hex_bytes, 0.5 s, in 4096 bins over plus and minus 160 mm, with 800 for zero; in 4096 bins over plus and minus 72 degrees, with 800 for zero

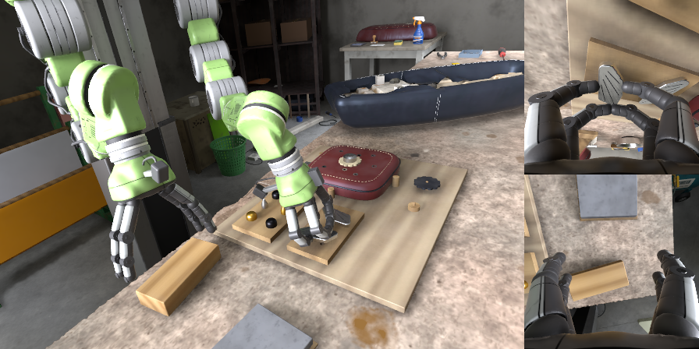R -194 337 430, 19 95 -27, -69 -7 -72, 126, tips 18 -74 147, 18 74 147, -18 74 147, -18 -74 147. L 65 425 533, 34 93 -13, 35 0 94, 27, tips 19 20 131, 18 -23 131, -18 -6 130, -18 6 130. Base. Camera 472, -6 47 88, 99 12 0

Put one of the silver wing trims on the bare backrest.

8008008008008008000008008008008008008008008008008008008006E2B436CE800800800E7E8008128158007F38058007F080F80080F80E800800800
